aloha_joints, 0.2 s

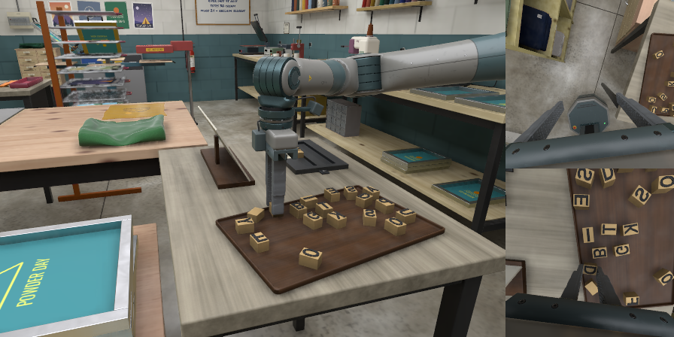R joints 61 67 -56 85 -102 96 40, 584 -578 27, 0 0 -100, 45 89 0, 31. L joints 101 3 -82 85 -80 99 -96, 565 -98 219, 0 0 -100, 0 -100 0, 128. Torso joints 683. Base. Camera 1047 -86 361, -59 -72 -35, -77 64 -1
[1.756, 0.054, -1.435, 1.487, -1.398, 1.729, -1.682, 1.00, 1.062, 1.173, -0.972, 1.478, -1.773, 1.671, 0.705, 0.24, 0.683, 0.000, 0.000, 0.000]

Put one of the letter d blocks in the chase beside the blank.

[1.756, 0.053, -1.435, 1.486, -1.398, 1.729, -1.683, 1.00, 1.067, 1.174, -0.971, 1.478, -1.771, 1.677, 0.704, 0.01, 0.682, 0.000, 0.000, 0.000]
